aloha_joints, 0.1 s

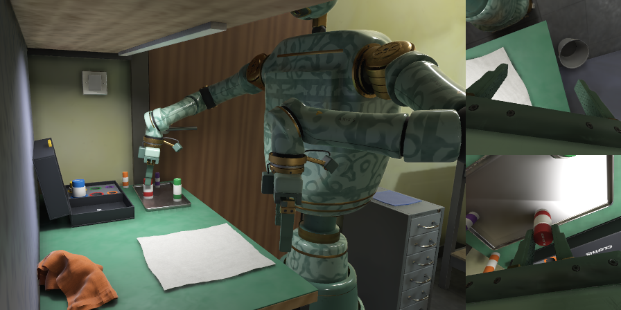R joints 30 73 -44 109 86 -85 76, 404 -422 68, 15 -5 -99, 31 95 0, 28. L joints 58 61 -69 130 104 -110 68, 347 250 128, 1 -1 -100, 55 84 0, 110. Torso joints 361. Base. Camera 764 761 404, -50 -85 -19, -86 50 3
[1.007, 1.067, -1.208, 2.269, 1.807, -1.924, 1.180, 1.00, 0.515, 1.273, -0.776, 1.905, 1.493, -1.477, 1.322, 0.25, 0.361, 0.000, 0.000, 0.000]

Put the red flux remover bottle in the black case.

[1.006, 1.068, -1.208, 2.269, 1.807, -1.923, 1.180, 1.00, 0.523, 1.281, -0.773, 1.915, 1.507, -1.490, 1.329, 0.21, 0.361, 0.000, 0.000, 0.000]
